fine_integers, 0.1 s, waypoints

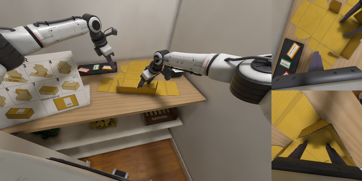R 628 68 868, 23 30 -92, -80 60 0, 84. L 640 286 978, 29 -7 -96, -63 -76 -13, 0. Base. Head 13 45. Camera 146 18 1296, 69 16 -71, 22 -98 0
62804,6779,86829,-12415,24896,2457,8365,63971,28624,97785,-28797,10712,-4624,0,0,0,0,2231,7879

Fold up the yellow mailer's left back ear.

62851,6807,85543,-12466,24953,2466,8391,66065,29845,96863,-29562,7540,-5730,0,36,2,1,2171,7866
